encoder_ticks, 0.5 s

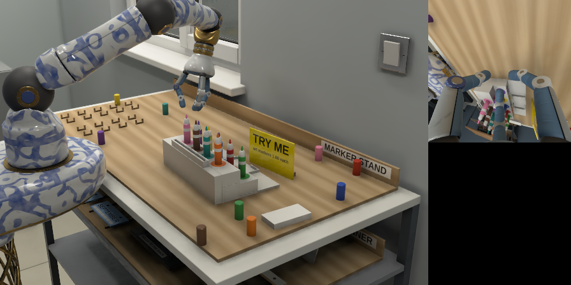R joints 19 60 59 70 137 -95 -98, 540 72 128, -34 -11 -93, 67 -73 -16, 38, tips 0 -27 147, 23 13 146, -23 14 146. Torso joints 584. Base. Camera -270 -1221 612, 53 77 -37, 82 -57 -2
2267,2735,2716,2848,3603,968,936,38,0,-27,147,23,13,146,-23,14,146,584,0,0,2048

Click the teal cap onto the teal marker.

2130,2754,2719,2792,3583,1079,1100,37,0,-27,147,23,13,146,-23,14,146,584,0,0,2048
